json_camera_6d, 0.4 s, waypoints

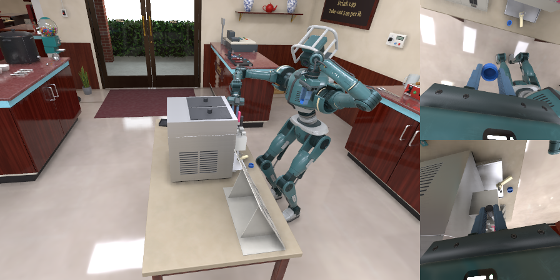R 161 -157 1582, -6 100 -1, 97 6 21, 17. L 477 -200 1226, -9 85 52, -15 -52 84, 34. Base. Camera 944, 3 -85 -52
{"right": {"position": [0.161, -0.157, 1.582], "rotation": [-0.214, -0.005, 0.977, 0.975, 0.061, 0.214], "gripper": 0.017}, "left": {"position": [0.477, -0.200, 1.226], "rotation": [-0.985, -0.003, -0.172, -0.145, -0.525, 0.839], "gripper": 0.034}, "base": [0.000, 0.000, 0.000]}

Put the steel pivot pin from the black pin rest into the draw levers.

{"right": {"position": [0.156, -0.161, 1.592], "rotation": [-0.208, -0.010, 0.978, 0.976, 0.069, 0.208], "gripper": 0.000}, "left": {"position": [0.476, -0.200, 1.226], "rotation": [-0.985, -0.003, -0.172, -0.145, -0.524, 0.839], "gripper": 0.000}, "base": [0.000, 0.000, 0.000]}
